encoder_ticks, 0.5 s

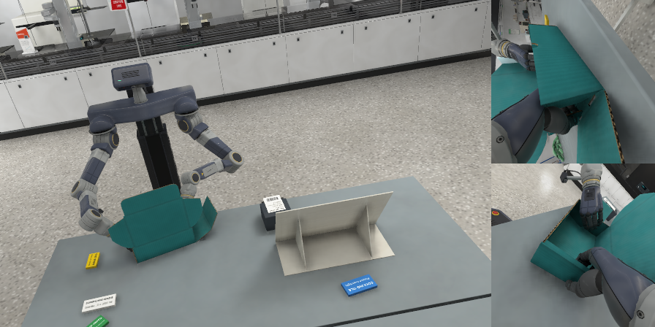R joints 22 69 -56 39 88 -91 -86, 594 -151 828, 0 0 -100, -12 99 0, 15, tips 15 37 125, 21 73 126, 4 62 122, -15 62 118, -28 65 110. L joints 45 45 -84 99 26 -51 -40, 566 90 822, 69 26 -68, -27 96 9, 0, tips 9 -40 123, 20 -52 124, 1 -52 126, -12 -52 121, -27 -51 109. Torso joints 503. Base. Camera 2021 159 1932, -86 13 -50, 23 96 -14
2295,2835,1414,2492,3046,1013,1071,15,15,37,125,21,73,126,4,62,122,-15,62,118,-28,65,110,2557,2565,1097,3180,2339,1465,1595,0,9,-40,123,20,-52,124,1,-52,126,-12,-52,121,-27,-51,109,503,0,0,2048

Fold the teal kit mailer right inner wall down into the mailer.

2295,2837,1415,2487,3048,1013,1069,0,15,38,125,21,73,126,5,43,114,-10,43,111,-29,63,110,2557,2555,1086,3165,2324,1474,1593,0,20,-80,100,20,-32,115,5,-40,119,-12,-50,120,-27,-51,109,502,0,0,2048
